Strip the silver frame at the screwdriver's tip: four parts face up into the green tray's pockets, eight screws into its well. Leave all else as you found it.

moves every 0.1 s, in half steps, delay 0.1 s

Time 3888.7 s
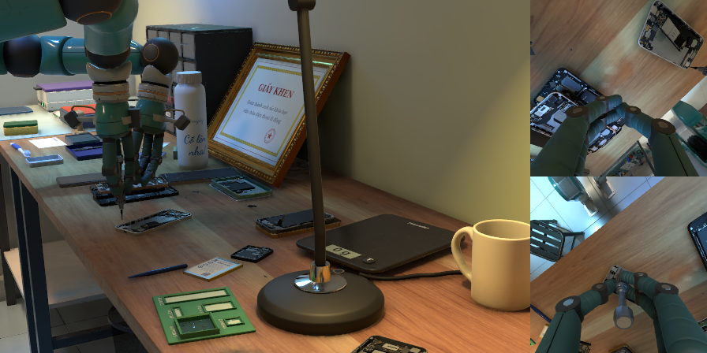C514 R435580548500600499509501600004t500489645i512510646m488511646e445497479 L438584589481595476467471410000t500505645i512497647m488495646e377529624

hold
R498500500e503514495
Re508536489
Re510550486
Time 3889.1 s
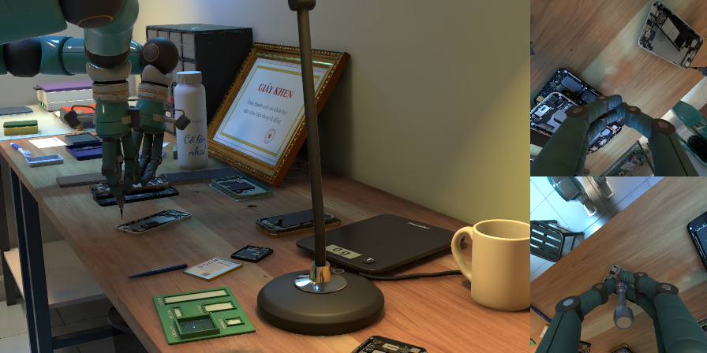C514 R434580549500600500509500600004t500489645i512510646m488511646e446501478 L438584589481595476467471410000t500505645i512497647m488495646e377529624

Re508548487
R500500500e505550493
Re503538493
hold
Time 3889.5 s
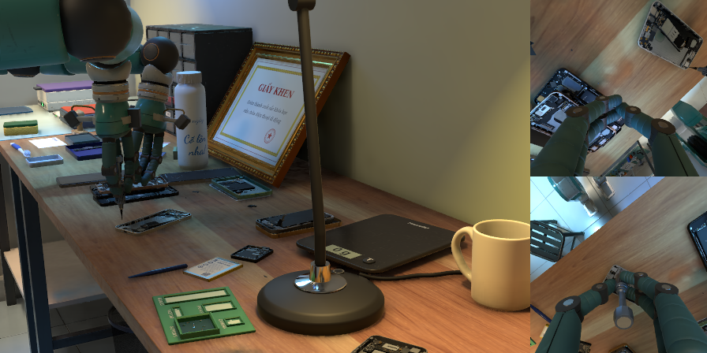C514 R435580548500600500509500600004t500489645i512510646m488511646e447511476 L438584589481595476467471410000t500505645i512497647m488495646e377529624

hold
hold
R498500500500544500500
R498498500500588500500
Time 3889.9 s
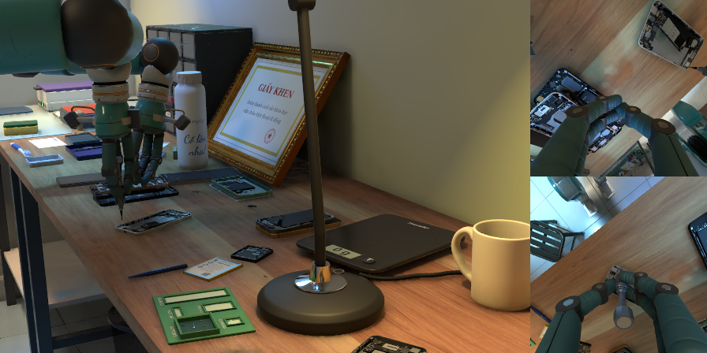C514 R434580548500600500521500598004t500489645i512510646m488511646e447511476 L438584589481595476467471410000t500505645i512497647m488495646e377529624

R498500500500604500500
R498500502500604500500e500498502
R498500502500606500500
R499498504502606500500
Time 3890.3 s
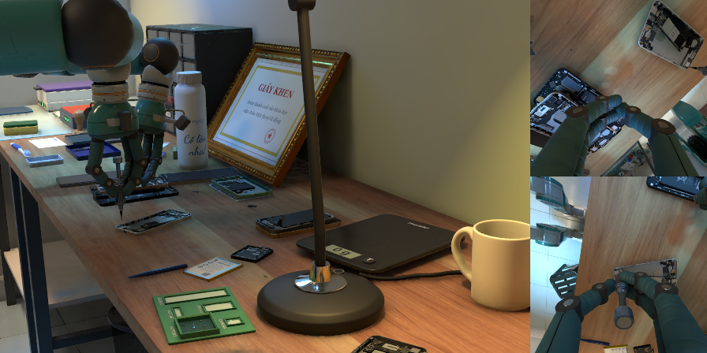C514 R434580549500600499583501556004t500489645i512510646m488511646e447511476 L438584589480595476467471410000t500505645i512497647m488495646e377529624

R500498502502606500500e499496504
R500500502500606500500
R500500502500606500500
R500502502500606500500
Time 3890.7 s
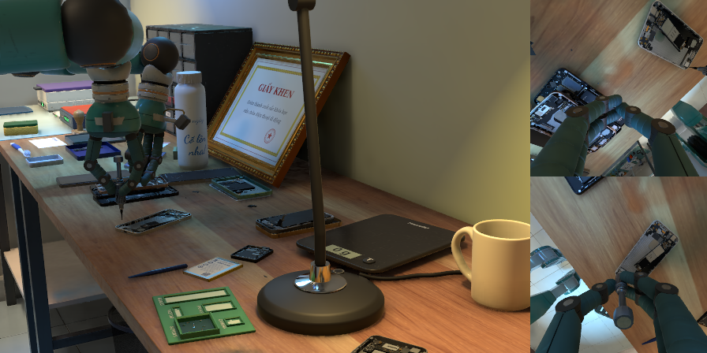C514 R434580549500600500598500481004t500489645i512510646m488511646e447511477 L438584589481595476467471410000t500505645i512497647m488495646e377529624

R502500502500606500500e499496506
R502500502500598500500
R500504502500562498500
R500510500500524500500
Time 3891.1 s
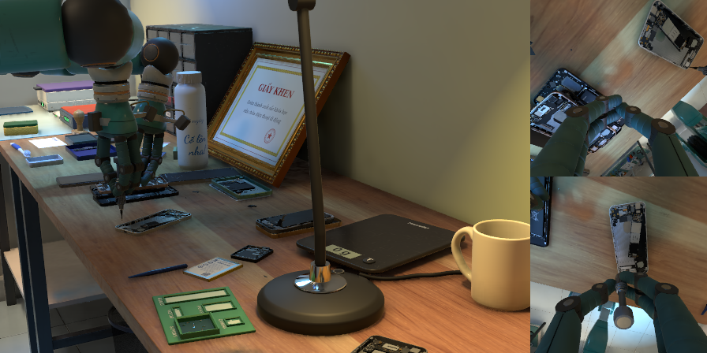C514 R435580550500600500567500425004t500489645i512510646m488511646e447511477 L438584589481595476467471410000t500505645i512497647m488495646e377529624

R500512500500504500500
R500510500
R500508500
hold
